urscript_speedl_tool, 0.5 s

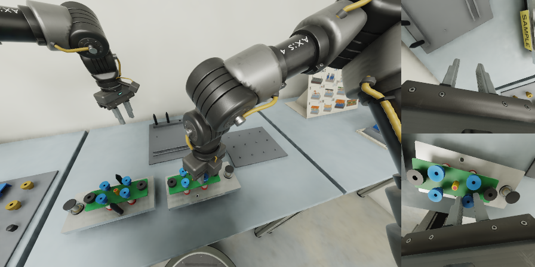R 11 376 209, 0 100 0, 74 0 68, 21. L -289 311 423, 0 100 0, -41 0 -91, 34. Base. Head 1 43. Camera 1352, 0 68 73, 100 0 0

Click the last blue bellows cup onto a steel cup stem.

speedl(in_tool([0.000, 0.000, -0.001, 0.00, 0.00, 0.00]), a=5) # right
rq_move(254) # right
speedl(in_tool([0.000, 0.000, 0.000, 0.00, 0.00, 0.00]), a=5) # left
rq_move(176) # left
set_base([0.000, 0.000, 0.000])
set_head([0.00, 0.00])
